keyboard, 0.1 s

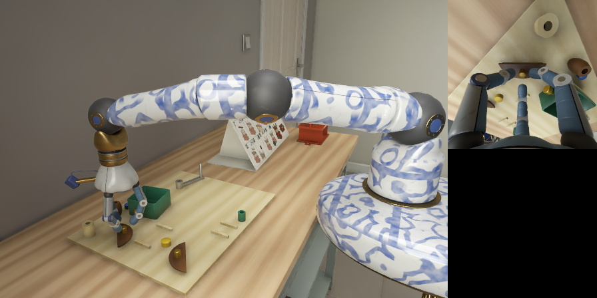R -243 422 657, 0 100 0, 21 0 98, 28, tips 0 -22 146, 19 11 146, -19 11 147. Base. Camera 475, -1 35 94, 100 2 0

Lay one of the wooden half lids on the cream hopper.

> a1 f5
